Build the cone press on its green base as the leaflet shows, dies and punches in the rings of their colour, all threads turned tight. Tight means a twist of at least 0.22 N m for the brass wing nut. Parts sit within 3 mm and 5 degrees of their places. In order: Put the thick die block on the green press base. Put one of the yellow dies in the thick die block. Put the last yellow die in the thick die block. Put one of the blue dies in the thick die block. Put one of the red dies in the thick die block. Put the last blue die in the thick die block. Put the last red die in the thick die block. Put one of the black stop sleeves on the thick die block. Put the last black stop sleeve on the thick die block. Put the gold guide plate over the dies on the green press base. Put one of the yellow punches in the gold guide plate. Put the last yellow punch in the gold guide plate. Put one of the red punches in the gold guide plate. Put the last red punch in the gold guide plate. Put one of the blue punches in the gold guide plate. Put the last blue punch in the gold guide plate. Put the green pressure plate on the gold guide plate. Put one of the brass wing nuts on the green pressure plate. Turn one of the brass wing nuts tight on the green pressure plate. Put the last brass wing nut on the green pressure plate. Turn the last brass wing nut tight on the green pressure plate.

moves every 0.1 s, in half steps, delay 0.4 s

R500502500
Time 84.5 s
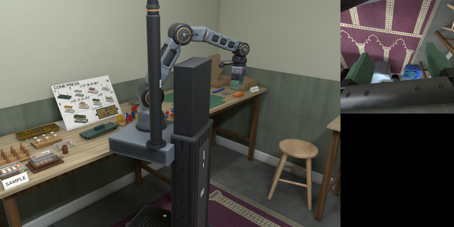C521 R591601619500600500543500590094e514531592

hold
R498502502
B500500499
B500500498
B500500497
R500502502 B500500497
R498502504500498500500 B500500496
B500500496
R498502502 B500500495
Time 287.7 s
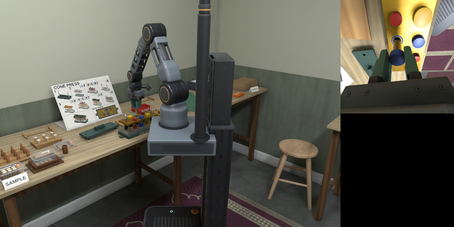C521 R449647663500600500580500440026e483532619

R500506500
R500508500
R500512500
R500512500
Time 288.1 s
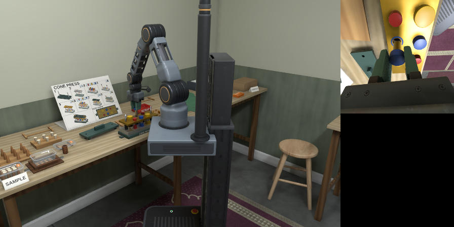C521 R449648662500600500579500439026e481534621

R500514500
R500514500
R500514500
R500514500
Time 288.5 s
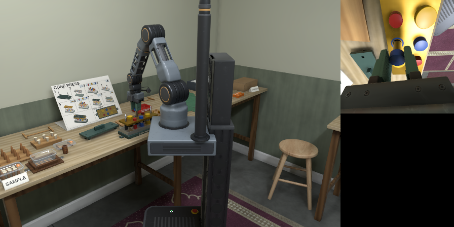C521 R448650663500600500579500439026e481534621

R500514500
R500514500
R500512500
R500514500
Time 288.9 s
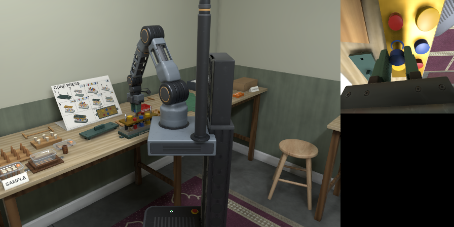C521 R448652663500600500579500439026e480535623

R500514500
R500514500
R500512500
R500514500
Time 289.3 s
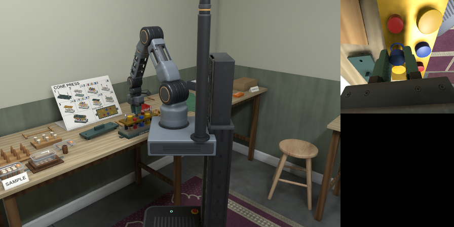C521 R448654663500600500579500439026e479537624

R500514500
R500514500
R500510500
R500506500
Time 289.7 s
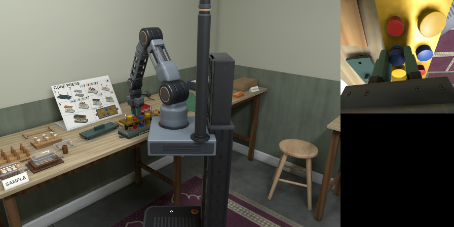C521 R448657663500600500579500439026e478538625

hold
hold
R500504500500500500510
hold
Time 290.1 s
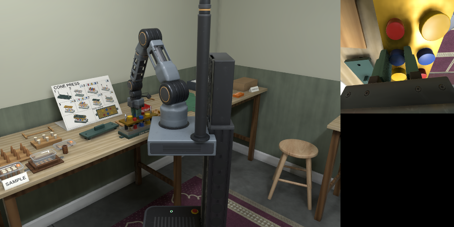C521 R448659663500600500579500439026e477539627

R500502500
hold
hold
hold
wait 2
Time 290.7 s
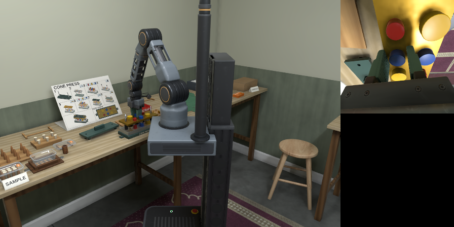C521 R448659663500600500579500439036e477539627

R500494500
R500480500
R489472494
R469472487
R438476476
R410480466500502500500
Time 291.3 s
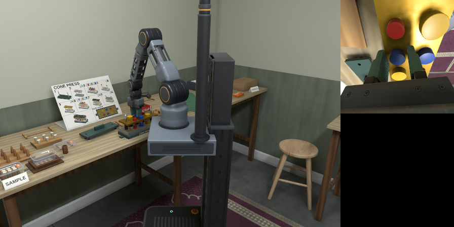C521 R448658663500600500579500439036e477539626

R392484458
R382486455498502499500
R379488453498502499500
R379488453500504500500
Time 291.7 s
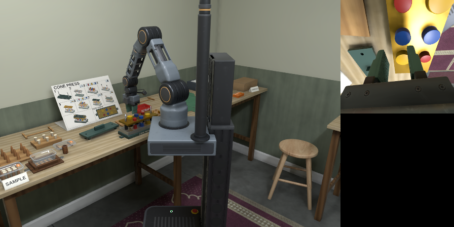C521 R440652659500600500579500439036e476536622

R379492451
R377494453499502502500
R380496454499502502500
R388498457
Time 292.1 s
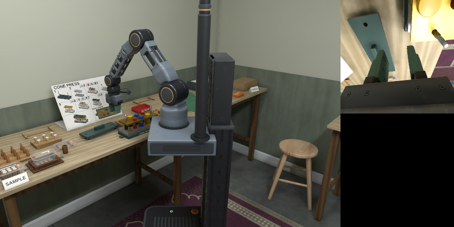C521 R416648650501600500578499438036e466539617

R409504464
R433510474
R460510486
R482506496
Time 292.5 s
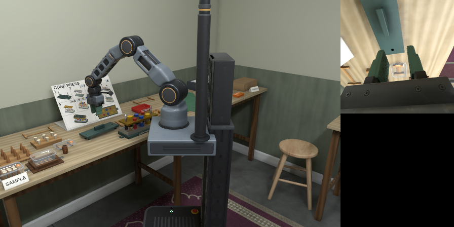C521 R391647640501600500577500436036e454547612

hold
hold
hold
R514510515500502500494
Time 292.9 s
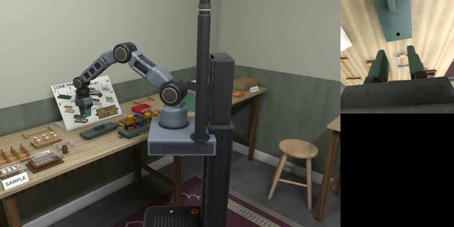C521 R379648635501600500577500436036e447555610

R529522533
R545538552500500500500
R553552561
R550560556
R541562546
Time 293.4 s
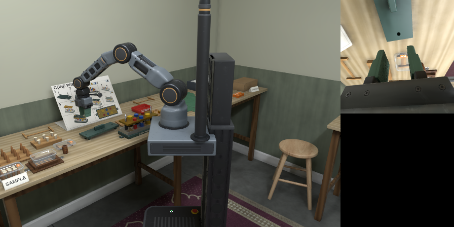C521 R379648636500600500577500436036e447555611

R526558528
R512554515
R502552505
R500552500
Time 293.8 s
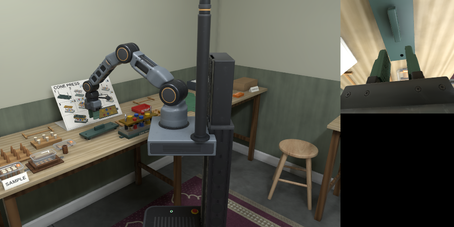C521 R389658647500600500577500436030e448557617

R500542500
R500528500
R500514500
hold
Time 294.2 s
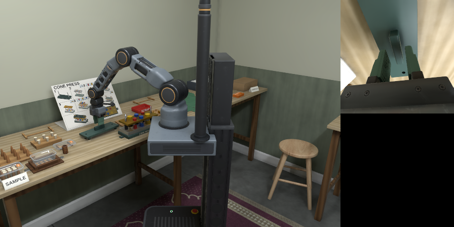C521 R392669651500600500577500436030e447563621

hold
R500502500500500500470
hold
hold
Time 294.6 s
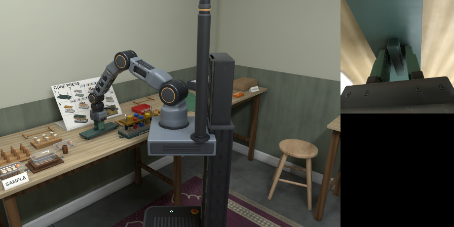C521 R392675651500600500577500436030e445567622

hold
hold
hold
R500498500
R500482500
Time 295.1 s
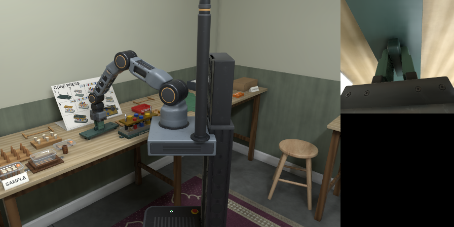C521 R392675651500600500577500436016e445567622

R502462501
R506440500
R518426502
R539416505500502500500
R559412508500504500500
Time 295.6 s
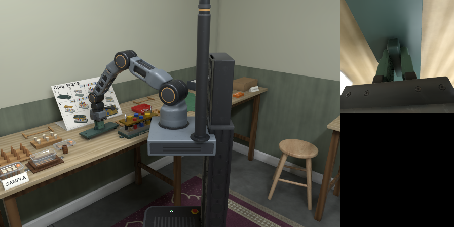C521 R392673651500600500577500436016e445566622

R577414510500504500500
R588420509500504500500
R596428510500504500500
R600434512500506500500
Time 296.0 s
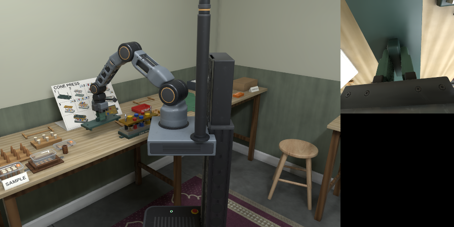C521 R398658652500600500576500435016e451555620

R604442513
R608448512500504500500
R612462512501504498500
R612476512501506498500
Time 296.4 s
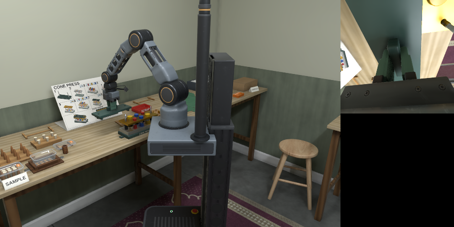C521 R416643654500600500574500433016e466540617

R598504511
R577528510
R547542506498502499500
R522538503
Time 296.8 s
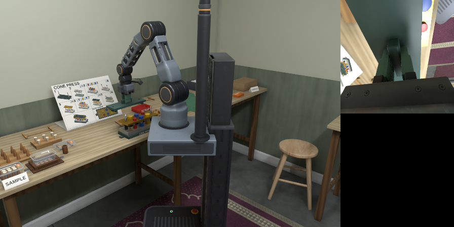C521 R441633657500600501572500430016e485528611

R506524500
hold
hold
hold
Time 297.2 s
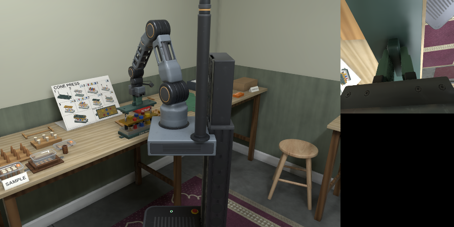C521 R452640658500600500571500429016e488528612

hold
R501500503
R503502503502500501500
R501504503
R500506500
R500508500
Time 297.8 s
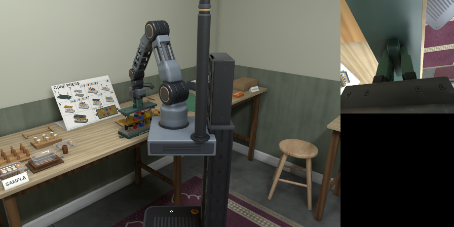C521 R453642658500600500571500429016e486529614

R500508500
R500508500
R501508498
R500510500
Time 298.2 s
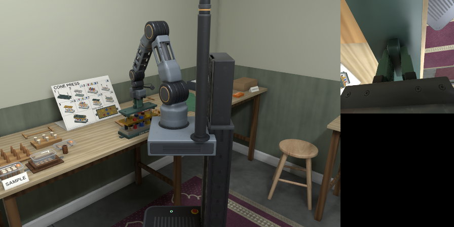C521 R453643659500600501571500429016e486530615

R500508500
R500508500
R500508500
R503508499
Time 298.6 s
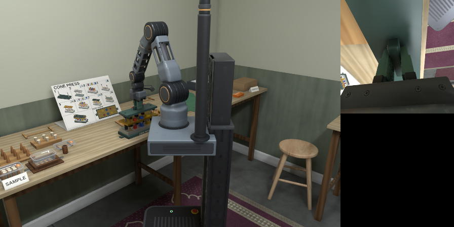C521 R453646659500600501571500429016e485530616

R502512501
R500510500
R500508500
R500508500
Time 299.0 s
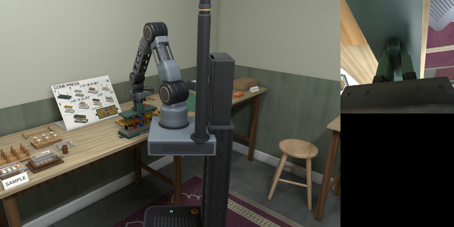C521 R453648659500600500571500429016e484531618

R500508500
R500508500
R500508500
hold
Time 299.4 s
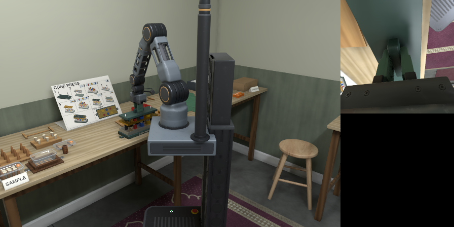C521 R453650659500600500571500429016e483532619

R500500500500500500500
hold
hold
R500504500500500500514
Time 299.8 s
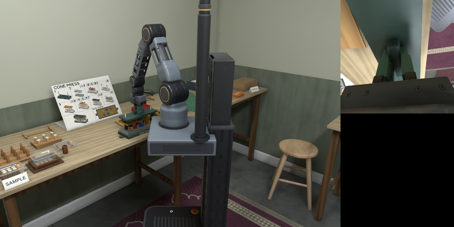C521 R453652659500600501571500429016e482533620

hold
R500502500
hold
hold
hold
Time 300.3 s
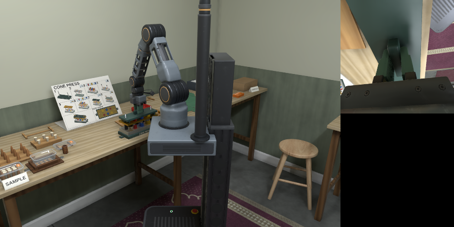C521 R453652659501600501571500429016e482534621

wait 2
R500492500
R500474500
R504458508
R510452520499498502500
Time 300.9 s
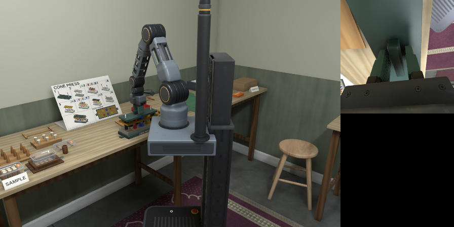C521 R453652659501600501571500429030e482534621

R519462549499496502500
R531478581500492500500
R540500605501490498500
R544516615500488500500
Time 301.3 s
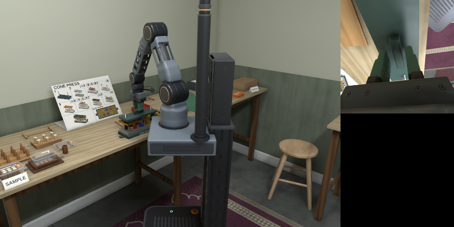C521 R453646660501600501571500430030e484531618

R546530618500488500500
R546538618500486500500
R546544616500486500500
R545548613500486500500
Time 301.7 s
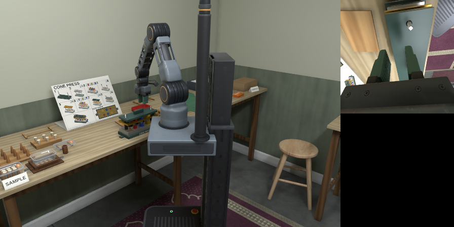C521 R460642677500600501575500434030e488532622

R543554613503486499500
R541558612503486499500
R540562605502488501500
R537564594500492500500
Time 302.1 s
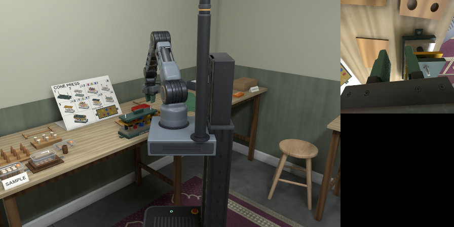C521 R469649701500600499581500441030e489543639

R529560574500494500500
R517552548
R508536526502498501500
R503520510503498499500
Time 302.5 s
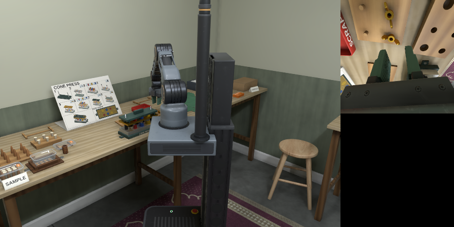C521 R478661723500600500586500449030e492561654

hold
R498502499
hold
hold
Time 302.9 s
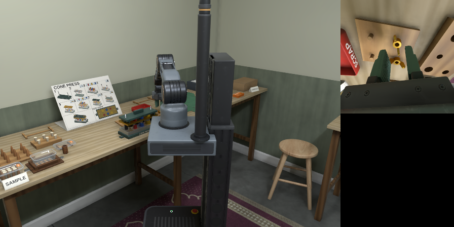C521 R481669733500600499587500451030e494577661

R500516500
R500530500500502500500
R500542500
R500544500
R500536500
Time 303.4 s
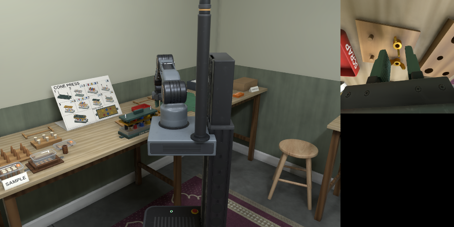C521 R481670733500600500587500451030e494578661

R500524500
R500514500
hold
hold
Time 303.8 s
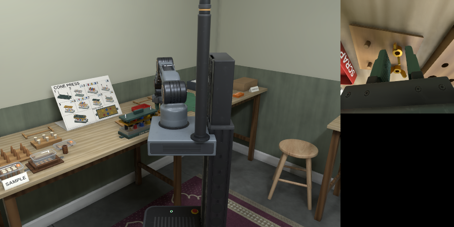C521 R481677733500600500587500451030e494583663

hold
R498502499500500500470
hold
R500502500
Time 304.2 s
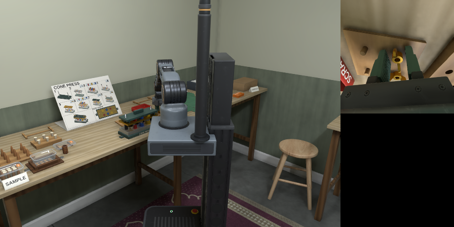C521 R481680733500600500587500451030e494585663

hold
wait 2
R500494500
R500484500
R499468496
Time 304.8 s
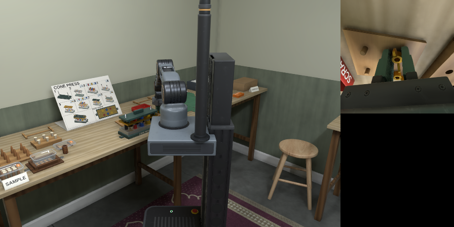C521 R481680733500600500587500451018e494585663

R498452489500496500500
R492432468500490500500
R486416436500486500500
R480412406500480500500
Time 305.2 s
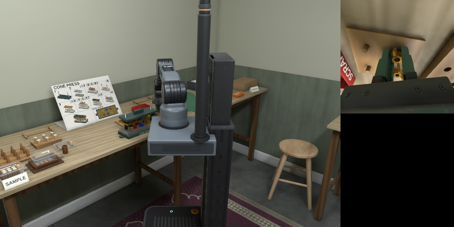C521 R481677733500600500587500451018e494584663

R476420386500476500500
R474430374498472499500
R472438369497472501500
R472446369497474501500
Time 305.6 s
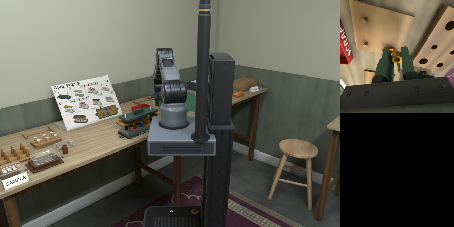C521 R479662723500600501590500457018e494568657

R475456372498478499500
R478470388498484499500
R483486416498488499500
R490498450
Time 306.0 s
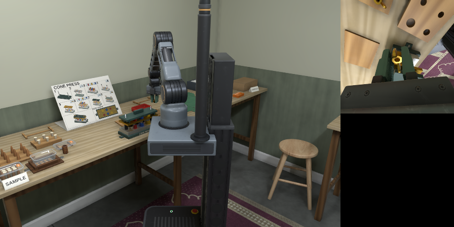C521 R474648698499600501597501475018e492544640

R495504479
R498502495
hold
R500502500
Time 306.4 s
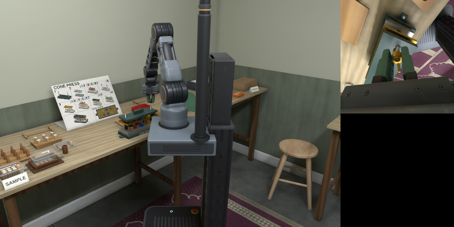C521 R470642677500600501599500486018e492532624

R500504500
R500508500
R500512500
R500514500
R500512500
